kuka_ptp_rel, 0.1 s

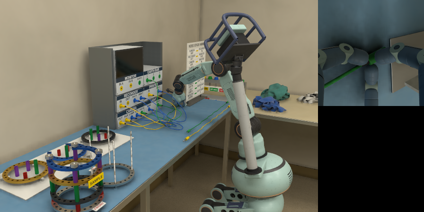R joints 13 9 96 -36 43 133, 538 -230 7, 26 -52 -81, -58 -76 29, 11, tips 0 -12 132, 12 7 133, -12 7 133. Torso joints 34. Base. Camera -363 1648 606, 47 -84 -28, -87 -49 0

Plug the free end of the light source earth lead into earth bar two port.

GRIP(0.0)
SET_thumb({thumb_x 0.0, thumb_y -2.5, thumb_z -0.9})
SET_index({index_x -2.1, index_y -0.3, index_z -1.8})
SET_middle({middle_x 1.4, middle_y -0.4, middle_z -1.7})
